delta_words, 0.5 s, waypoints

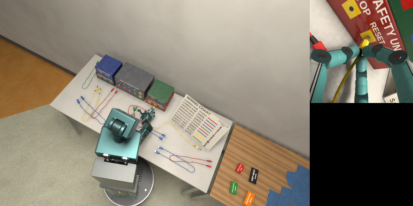R 101 1608 779, 44 34 83, 85 -47 -25, 6, tips 0 -13 152, 9 5 152, -10 6 152. Base. Camera 2449, 7 88 47, 100 -8 0

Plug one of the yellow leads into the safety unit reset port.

R up 3 tipaway 0 close 6t500505498i494496497m506497497
